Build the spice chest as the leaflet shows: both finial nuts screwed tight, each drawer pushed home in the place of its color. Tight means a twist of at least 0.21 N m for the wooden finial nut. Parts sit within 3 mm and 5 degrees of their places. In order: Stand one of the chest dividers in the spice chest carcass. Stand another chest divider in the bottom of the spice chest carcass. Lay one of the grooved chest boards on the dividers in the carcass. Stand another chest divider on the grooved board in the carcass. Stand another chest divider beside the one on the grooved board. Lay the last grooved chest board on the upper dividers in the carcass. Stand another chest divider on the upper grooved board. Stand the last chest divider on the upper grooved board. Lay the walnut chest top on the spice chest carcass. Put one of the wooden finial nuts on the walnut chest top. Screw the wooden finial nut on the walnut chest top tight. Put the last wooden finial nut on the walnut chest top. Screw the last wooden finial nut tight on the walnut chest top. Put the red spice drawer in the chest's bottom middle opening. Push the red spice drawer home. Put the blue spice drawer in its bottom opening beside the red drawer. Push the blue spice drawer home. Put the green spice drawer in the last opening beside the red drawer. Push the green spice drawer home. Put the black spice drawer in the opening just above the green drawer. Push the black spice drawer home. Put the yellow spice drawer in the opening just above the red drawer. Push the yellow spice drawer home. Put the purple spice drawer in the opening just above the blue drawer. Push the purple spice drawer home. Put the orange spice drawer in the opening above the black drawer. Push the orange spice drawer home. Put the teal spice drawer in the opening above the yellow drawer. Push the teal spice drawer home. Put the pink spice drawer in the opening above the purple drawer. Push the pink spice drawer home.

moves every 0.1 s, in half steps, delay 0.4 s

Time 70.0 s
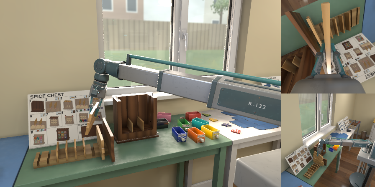C513 R448571473469595500405469499012e487521461

R620452559534570556500
R620472573538570552500
R612492580541566547500
R600508580542560540500
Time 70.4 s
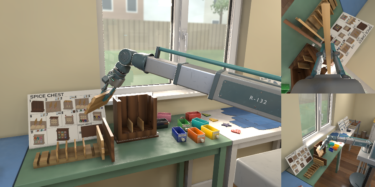C513 R461553475442578523428438530012e515514449

R587520580543556534500
R575530581542552527500
R565538582541548522500
R549546583535538516500
